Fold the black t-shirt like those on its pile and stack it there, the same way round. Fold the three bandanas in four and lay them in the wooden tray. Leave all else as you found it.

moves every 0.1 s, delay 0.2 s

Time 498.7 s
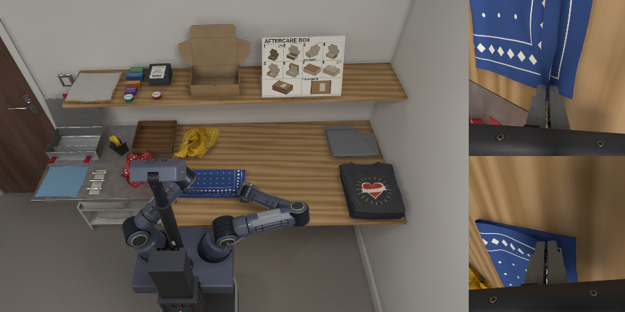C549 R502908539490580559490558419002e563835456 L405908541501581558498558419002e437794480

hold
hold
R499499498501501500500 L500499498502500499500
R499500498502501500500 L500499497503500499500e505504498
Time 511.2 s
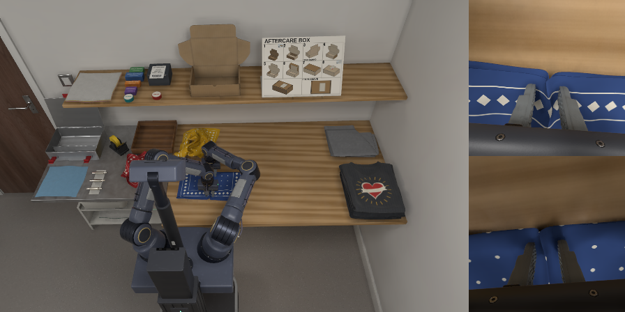C549 R457911573500600497600500494020e511837520 L454911536500600503400500506021e404798509

hold
R499502499500500500493 L499502499500500500493
hold
R499503499
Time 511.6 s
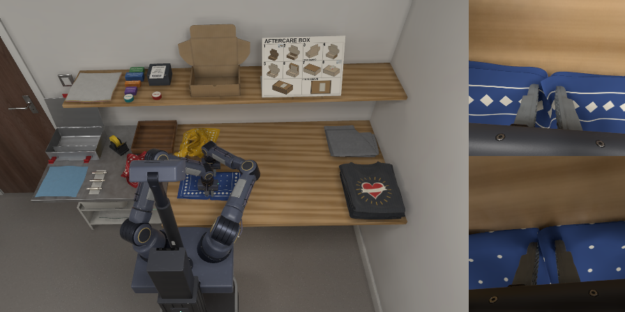C549 R457911573500600497600500494014e511837520 L454911536500600503400500506014e404797509

hold
R499502499500500500494 L499502499500500500494
hold
L499502498500500500503
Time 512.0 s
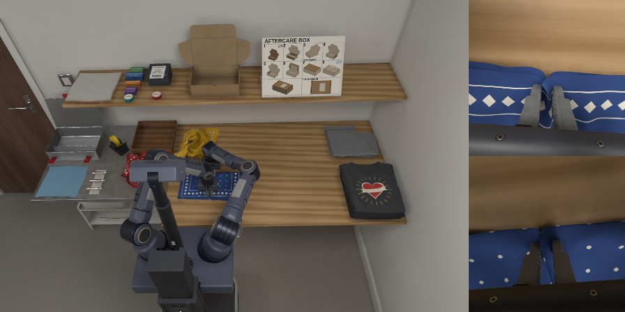C549 R457911573500600497600500494009e511837520 L454911536500600503400500506007e404797509

hold
R500502499 L500502499500500500495
hold
hold
L499503498
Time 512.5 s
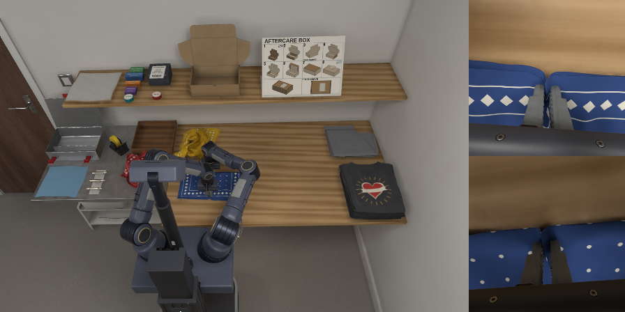C549 R456911573500600497600500494008e511837520 L454911536500600503400500506007e404797509

hold
L499502498
hold
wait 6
L499503499
